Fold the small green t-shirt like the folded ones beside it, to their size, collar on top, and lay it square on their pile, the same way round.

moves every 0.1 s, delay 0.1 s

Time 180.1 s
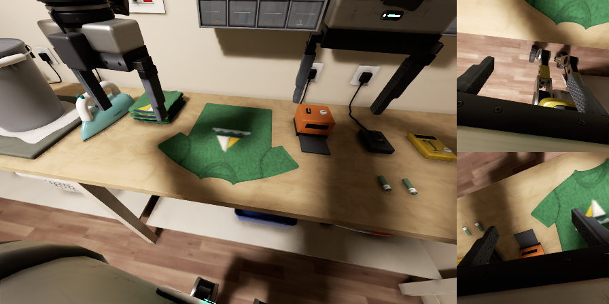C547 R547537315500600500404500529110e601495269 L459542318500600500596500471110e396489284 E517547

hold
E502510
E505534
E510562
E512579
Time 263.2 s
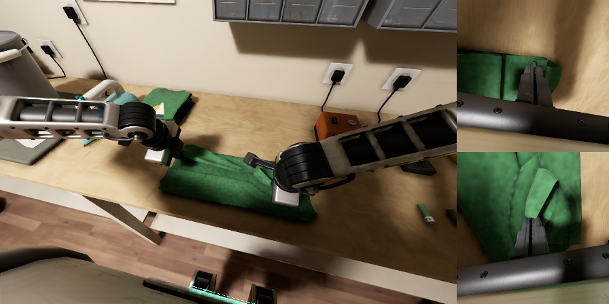C549 R537603311508593536520463591002e598522288 L463602338508593536521463591002e391534298 E512549

L498502493
L498503493
L499502495
L499502497
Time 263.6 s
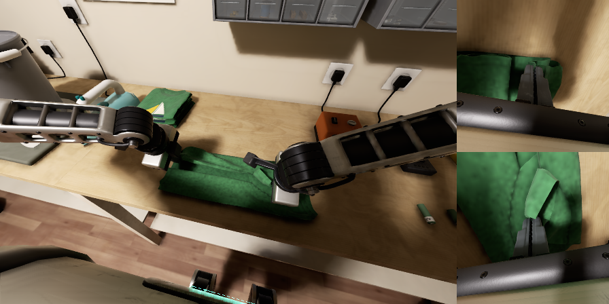C549 R537603311508593536520463591002e598522288 L462603335508593536521463591002e390534297 E512549

L499501498
hold
L500500500
hold
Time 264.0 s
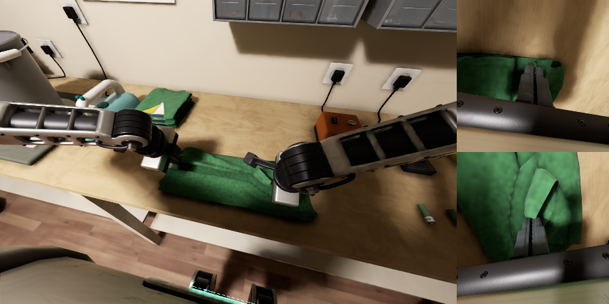C549 R537603311508593536520463591002e598522288 L462603334508593536521463591002e390534296 E512549

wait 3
R500501498499500500510 L500500498499500500510
R499501496498500501520 L499500496497500500520
R498500494496500501500 L499499496495500501500
R498500493494500502508 L499497496494500501506
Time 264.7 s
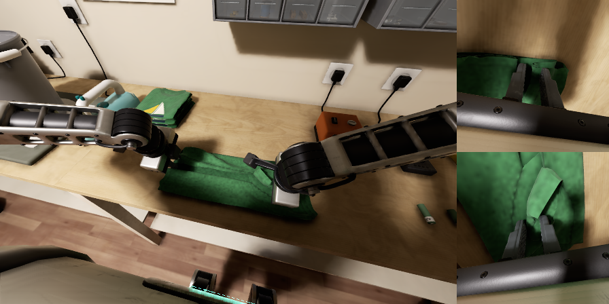C549 R536603310507594534521466592022e598522288 L461603333508594533521466592022e390534296 E512549

R498499493493500502500 L499496495493500501500
R498499492493500501506 L498495494493500502504
R498497491493500501500 L499492494494500502500
R498495491493500501504 L498489495494500501504
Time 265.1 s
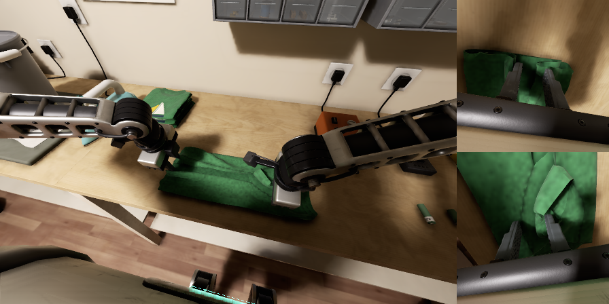C549 R535603307505597524521476595036e599522287 L461601331505597524522476595032e390533297 E512549

R499491492493500502500 L494486495493500501500
R499487494493500502505 L489483495493500501504
R500482499494500501500 L489480494493500502500
R501477504494500501500e503485495 L492478493493500502505
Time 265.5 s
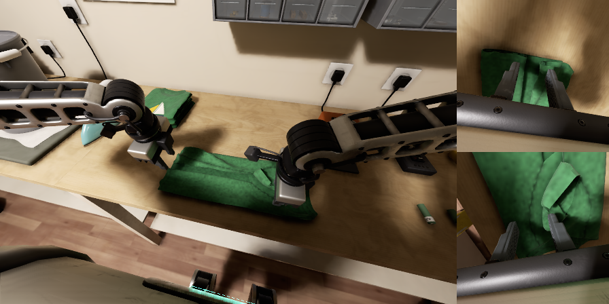C549 R535597304503599513522487597045e601519286 L457593328503599513522487597040e389530295 E512549

R502474510493500501500 L494479492493500502500
R503473514493500502500 L495480492493500501500
R504476515494500501500 L495484493494500501500
R503482514495500501500 L496488494496500501500
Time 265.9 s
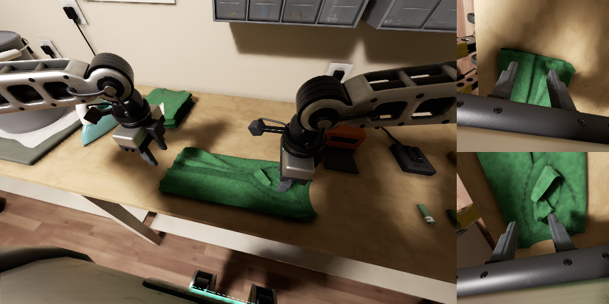C549 R536586309500600503522497598045e602514284 L455585325501600503522497597045e388528294 E512549

R501490509 L498494497
L499498499499500500500
hold
hold
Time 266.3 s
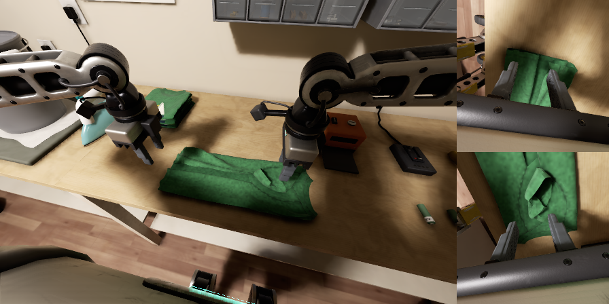C549 R536583311500600500522500598045e602514284 L454583324501600501522499597045e388527294 E512549

R501501501500502500495
R501501503500505499490
R500501505500507499500
R500501506500509500496
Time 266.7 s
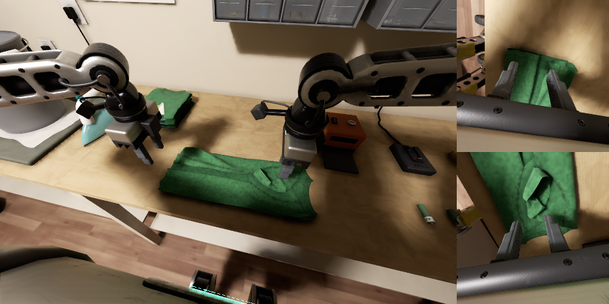C549 R537583312501600500527500596035e601514284 L454583324501600501522499597045e388527294 E512549

R500502506500511500500
R501502507500513500495
R500502508500515500500
R500503508500515500500
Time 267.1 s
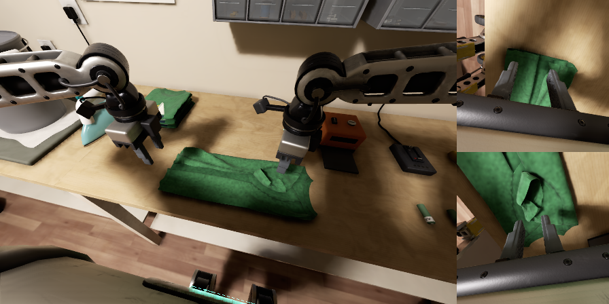C549 R537584315501600500543500590026e600514285 L454583324501600501522499597045e388527294 E512549

R500504508501515500500
R501505508501516500500
R501505507500516500500
R500505506500516500500
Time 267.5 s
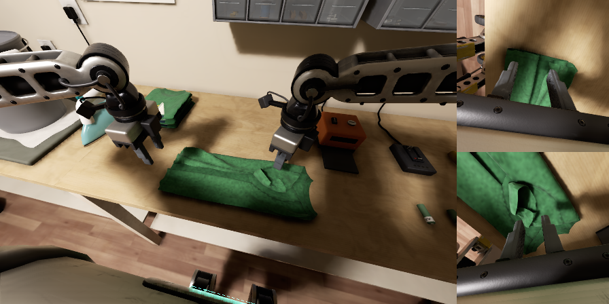C549 R537586319501600501564499577026e599515286 L454583324501600501522499597045e388527294 E512549

R500506506500515500500e497499502
R500506507500515500500
R500505506500516500500
R500506505500516500500
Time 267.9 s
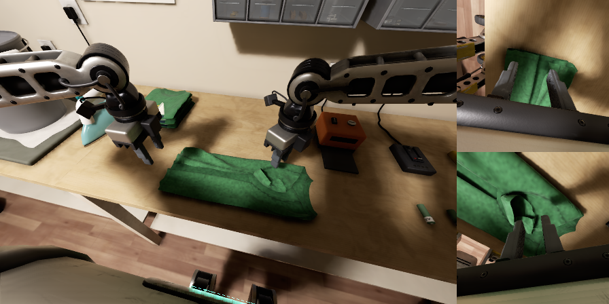C549 R537588322501600500580499560026e598515287 L454583324501600501522499597045e388527294 E512549

R501507505500515500500
R501507506501515500500
R500508505501516500500
R500508504500516500500
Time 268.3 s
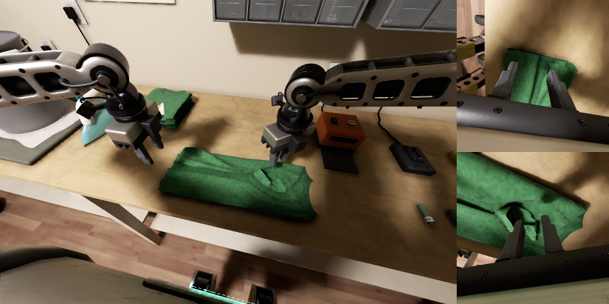C549 R537591324501600501592499539026e597516288 L454583324501600501522499597045e388527294 E512549

R500508504500515500500
R500508504500515500500
R500508503500515501500
R500509503500516501500
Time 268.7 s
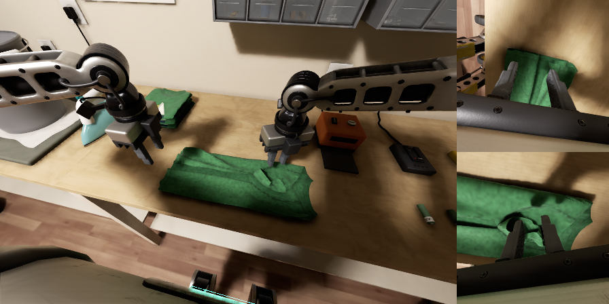C549 R537595326501600500599499516026e595518289 L454583324501600501522499597045e388527294 E512549

R501509503500516500500
R500509502500515500500
R500509502500515500500e497501502
R500510501500515500500
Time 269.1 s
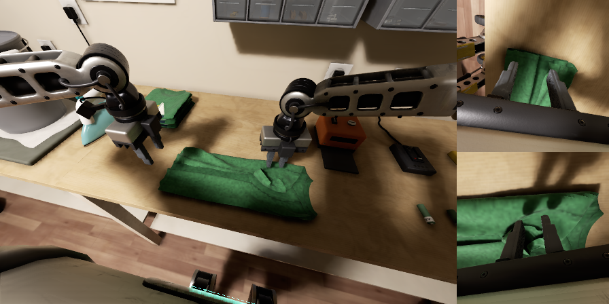C549 R537599327500600500600500493026e595520290 L454583324501600501522499597045e388527294 E512549

R500509501501511500500
R500509501500507500500
R500508501
R500507500
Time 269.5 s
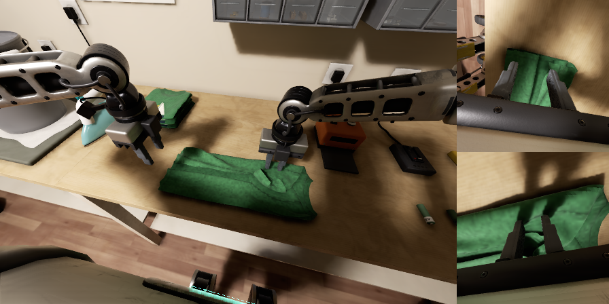C549 R537603327500600500597500478026e594522291 L454583324501600501522499597045e388527294 E512549

R500505500
R500503499
R499502497
R498501494
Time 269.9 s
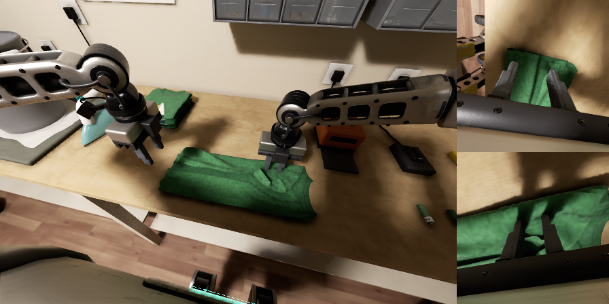C549 R537605327500600500597500478026e594523291 L454583324501600501522499597045e388527294 E512549

R497501491
R497500490
R497500489
R497500488
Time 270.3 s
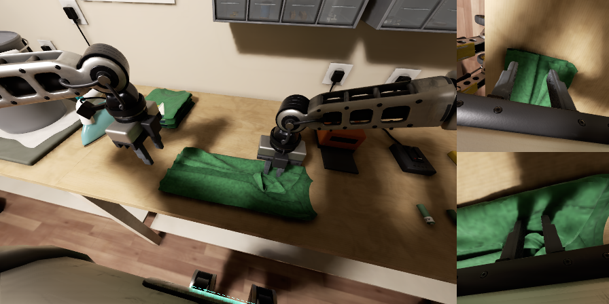C549 R536605323500600500597500478026e594523291 L454583324501600501522499597045e388527294 E512549

R496500487
R496500488
R496500488
R497500488
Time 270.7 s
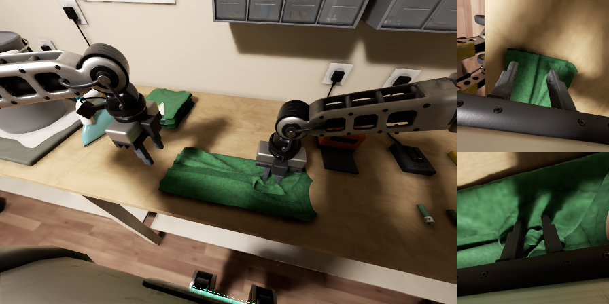C549 R534605318500600500598500478026e595522290 L454583324501600501522499597045e388527294 E512549

R497500489
R497500491
R498500494
hold
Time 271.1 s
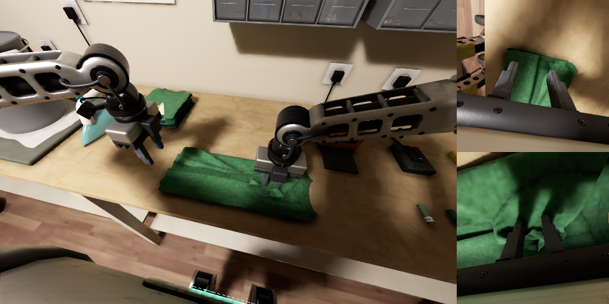C549 R533605313500600500597500478026e595522290 L454583324501600501522499597045e388527294 E512549

hold
hold
R499500496
R497500491
R497500489
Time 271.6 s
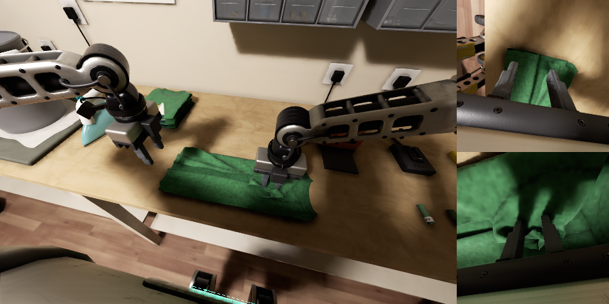C549 R533605312500600500598500478026e595522290 L454583324501600501522499597045e388527293 E512549

R497500489
R497499489e499495500
R497499489
R498498489
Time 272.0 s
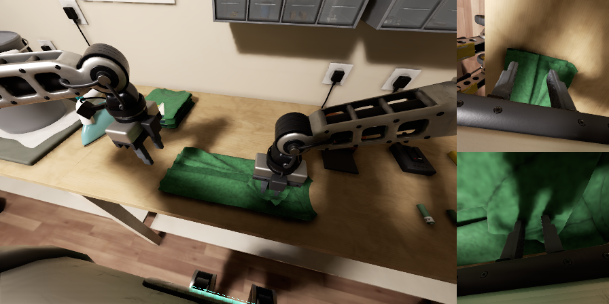C549 R532605307500600500598500478026e595521290 L454583324501600501522499597045e388527294 E512549

R498497489
R498496490
R497494491
R497491492
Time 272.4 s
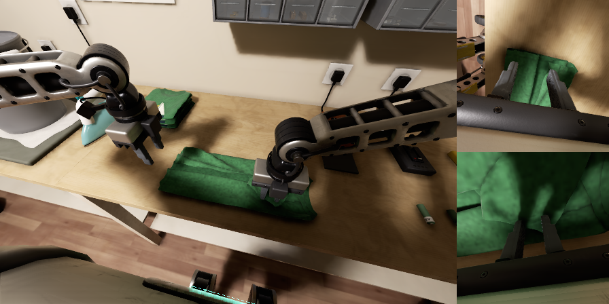C549 R531604303500600500598500478026e595519290 L454583324501600501522499597045e388527294 E512549

R497489493
R497485496
R496481500
R495478506
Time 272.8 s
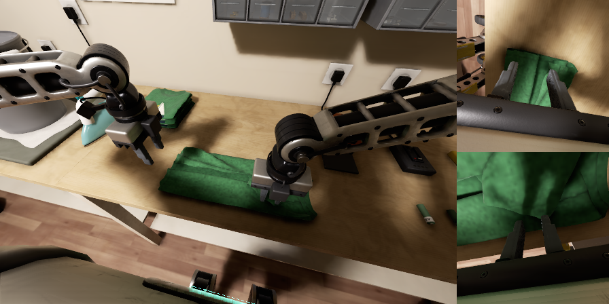C549 R529599300500600500597500478026e595516289 L454583324501600501522499597045e388527294 E512549

R494476512
R492476517
R491478521
R491482521
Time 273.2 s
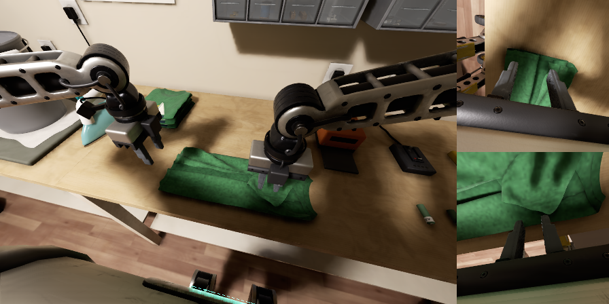C549 R527589305500600500597500478026e593512289 L454583324501600501522499597045e388527294 E512549

R493487518
R496493510
hold
hold
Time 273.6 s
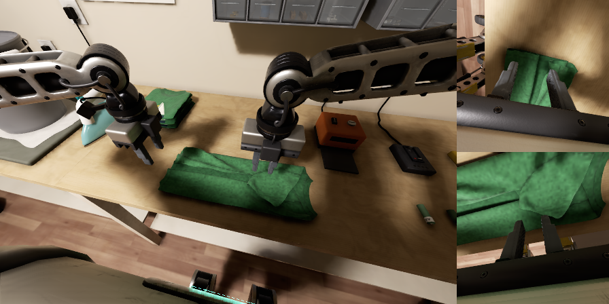C549 R524583312500600500597500478026e590510290 L454583324501600501522499597045e388527294 E512549

hold
B500500504
B500500517
B500500534
R498500500 B500500549
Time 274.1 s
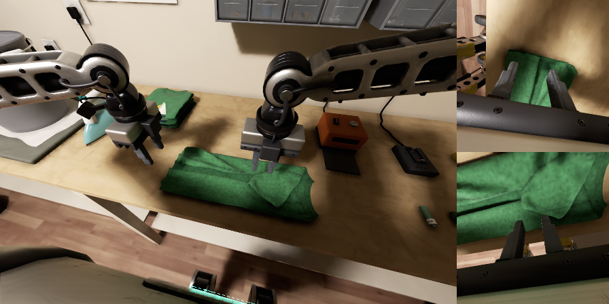C549 R524583312500600500598500478026e590510290 L454583324501600501522499597045e388527293 E512549

B500500559
L499500499 B500500564
B500500563
B500500555
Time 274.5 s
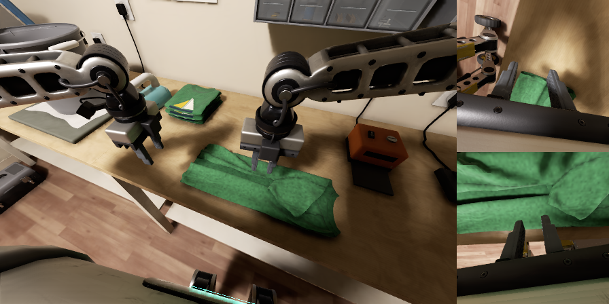C549 R523583312500600500598500478026e590510290 L454583324501600501522499597045e388527293 E512549

B500500542
B500500526
L501500501
R501500500
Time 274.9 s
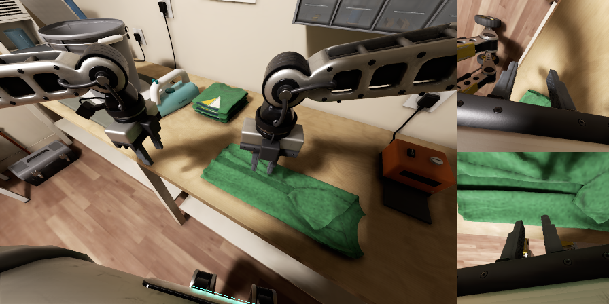C549 R523583312500600500597500478026e590510290 L454583324501600501522499597045e388527293 E512549

hold
hold
R500500500 L500500500
hold
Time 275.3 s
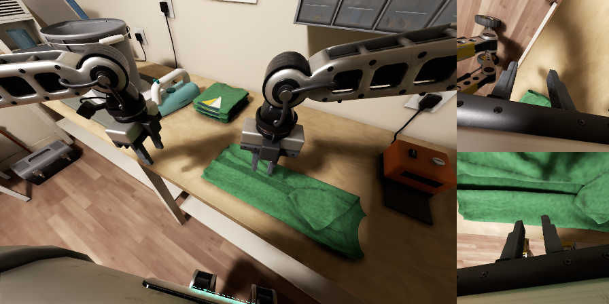C549 R523583312500600500598500478026e590510290 L454583324501600501522499597045e388527293 E512549

hold
R499500502500500500505 L502500500500499500507
R498500504500501500510 L503500500499497500500
R497501506 L505501500499496500500
R496501507499501500505 L506501500499495499500
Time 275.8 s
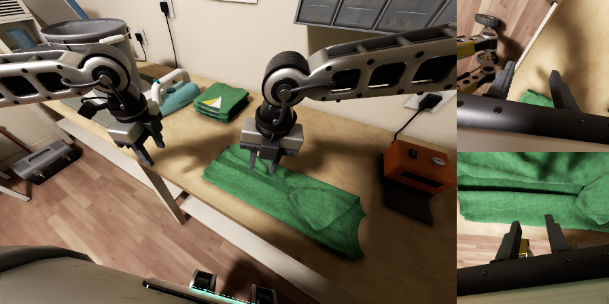C549 R523583313500600500597500477036e589510290 L455583324501600500520500598052e388527294 E512549

R495502509499502500500 L508502500500494498500
R494502511499502500506 L509502499500492498500
R494503512499502500500 L511502499500491497500
R493503514500503501505 L512503500500490497500
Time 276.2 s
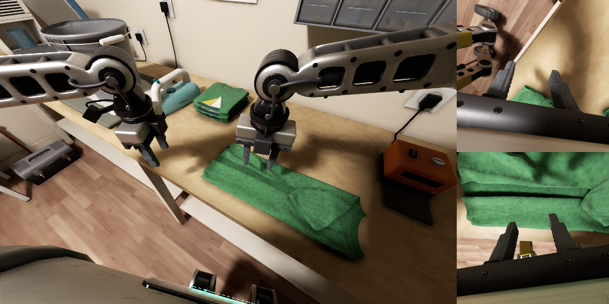C549 R521584317500600498597499475047e586512292 L458584324503600499511500599052e390527296 E512549

R492503514500503501500 L513503500500490497500
R493504514499503500500 L514504499500489497500
R493504514499502500500 L513504499500489497500
R493504514499502501500 L513504500500489497500
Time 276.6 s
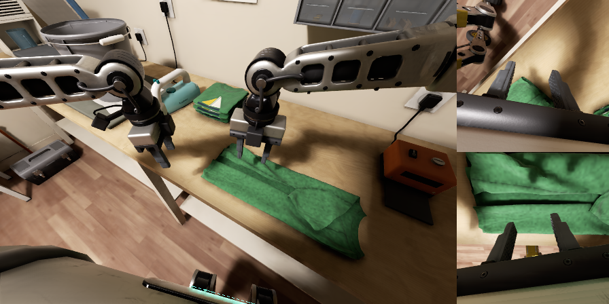C549 R518585324500600497596500470052e581515295 L464586323508600500493500600052e392528299 E512549

R493504514499503501500 L513504500501489497500
R493505513499503500500 L513504499501489497500
R493505512499503500500 L512505499501489497500
R494505512500503500500 L512505499501489497500
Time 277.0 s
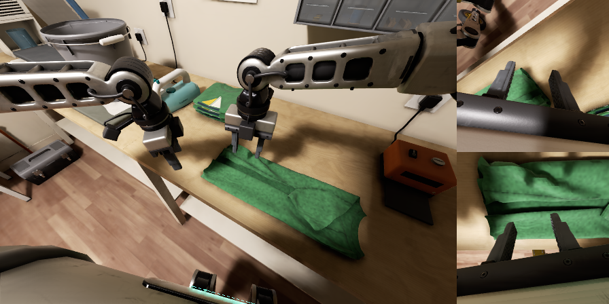C549 R515587329499600495594500467052e577517297 L469587323512599503478500598052e394529301 E512549

R494505512500503500500 L512505499501489497500
R494505512499503501500 L512505500501489497500
R494505511499503501500 L512505500501489497500
R494505510499503500500 L512505499501489497500e506500505
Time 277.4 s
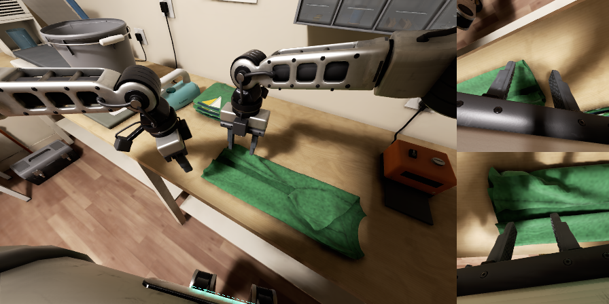C549 R512589335498600494593500462052e571520299 L475590323516599507460500592052e397531304 E512549

R495505510499502500500 L512505499502489497500e506499506
R495506510499502501500 L512505500502489497500
R496506509500503501500 L511505500502489497500
R496505508500503500500 L511505499502489497500
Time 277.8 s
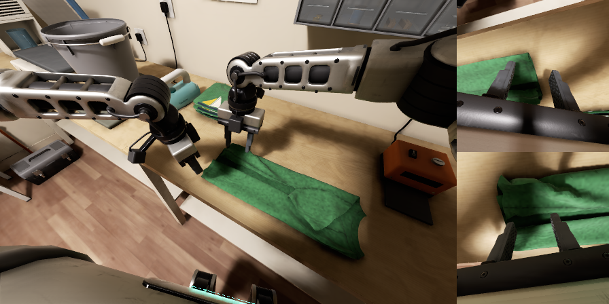C549 R510592339497600492591500459052e568522300 L480592323518598512447500585052e399531306 E512549

R496505508499503500500 L511505499502489498500
R496506508499503501500 L511506500502489498500
R496506507499503501500 L510506500502489498500
R497506506499503500500 L510506499502489497500
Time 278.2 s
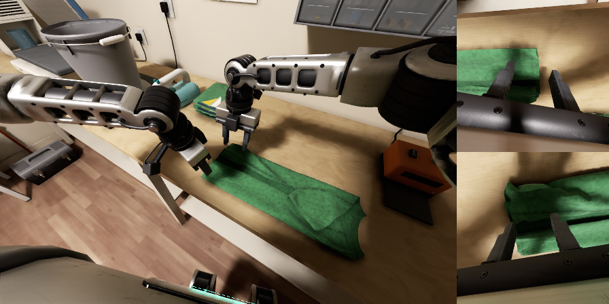C549 R508594343496600491589500455052e563526301 L485595323519596518432500573052e404533310 E512549

R497506505499503500500 L509505499502490498500
R498506505 L509505499502490498500
R498505504500502501500 L507505500502491498500
R498504503500502501500 L506504500502492499500
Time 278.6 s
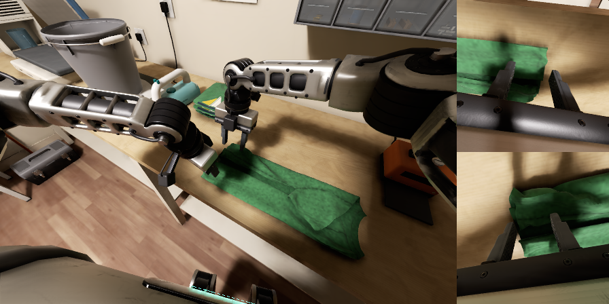C549 R507597345495599490587500451052e560528301 L489597322519595524421500561052e407536312 E512549

R499504502499502500500 L505504500502493499500
R500503501 L504503500501495499500
R500503500500501500500 L502502500501496499500
L501502500501497500500
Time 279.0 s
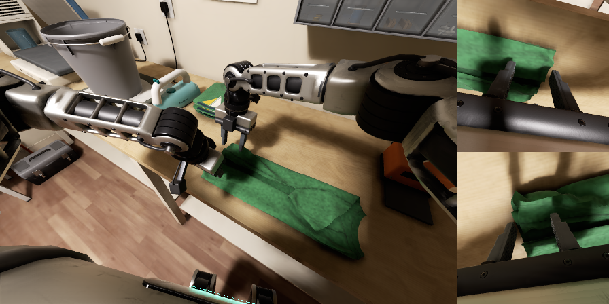C549 R506598346494599489586499449052e559529301 L491598322518594528416500554052e410537314 E512549

R500501500
L500500500500499500500
L500500500
hold
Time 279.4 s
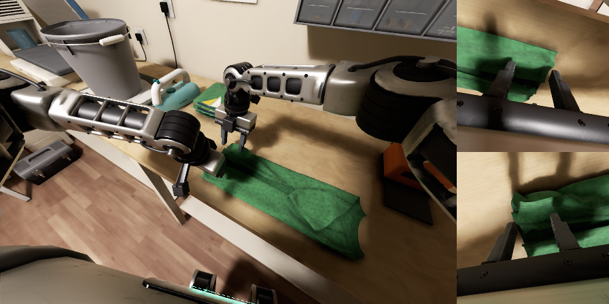C549 R506599346494599490586500449052e559530301 L491599322518594529414500551052e411538314 E512549

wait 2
R500501500 L500501499
R501503500 L501503499
R502505500 L501505499
R502506500 L501506500
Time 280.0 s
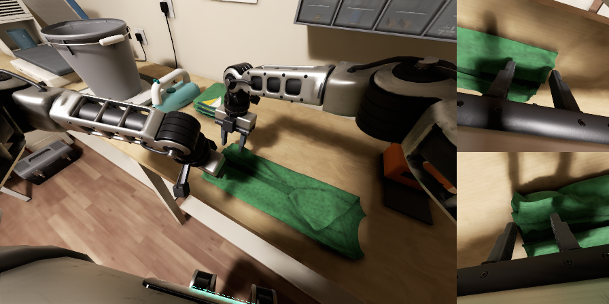C549 R506599346494599490586500449052e559530301 L492599322518594529414500551052e411538314 E512549

R501507499 L501506500e502501501
R501507499500501501500 L501507499e501501501
R501507500 L501507500500501500500e501500501
R501508500 L500508500e501503500
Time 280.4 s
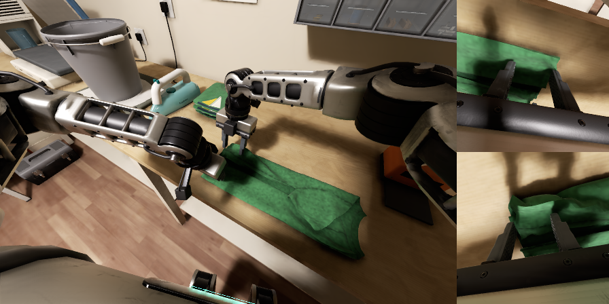C549 R507602345493599490586500448052e560531301 L492602322518594529414500551052e412539314 E512549

R501508500 L500507500
R501506500 L501505499
R501504500 L501504499
R500502500
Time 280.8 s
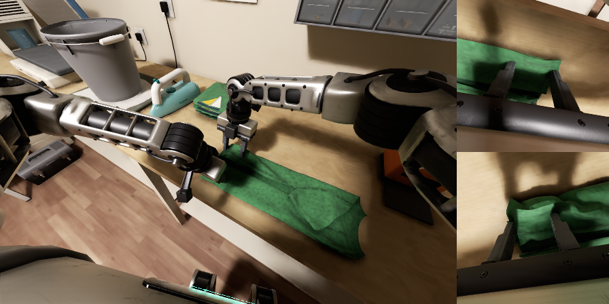C549 R508605345493599490585500448052e560533301 L492605322518594529415500552052e412540315 E512549

R500501500 L500501500
hold
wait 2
R500501500
R500503500 L500501501
